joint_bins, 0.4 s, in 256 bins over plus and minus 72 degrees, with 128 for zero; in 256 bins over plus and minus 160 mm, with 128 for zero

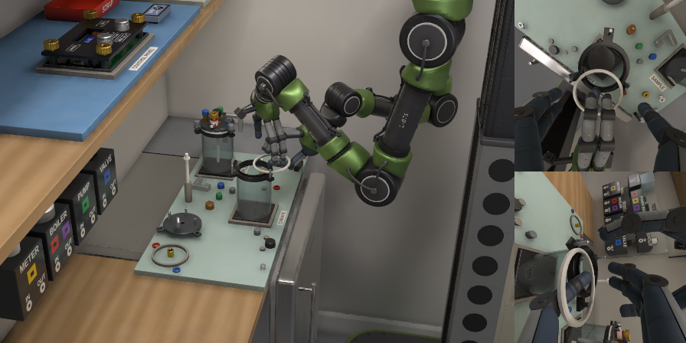R joints -44 -14 127 -3 -76 15, 445 82 192, 82 52 -24, 26 4 97, 23, tips 0 -21 146, 12 19 147, -12 19 147. L joints -11 7 129 32 -103 154, 453 82 221, -5 -8 -100, 58 -81 4, 108, tips 0 63 145, 12 -62 146, -12 -62 147. Torso joints 699. Base. Camera 124 1795 1117, 18 -85 -49, -98 -21 0

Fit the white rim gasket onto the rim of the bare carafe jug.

128 128 128 128 128 128 46 128 128 128 128 128 128 128 128 128 127 125 125 125 132 129 218 128 128 128 128 128 128 128 128 128 128 128 128 128
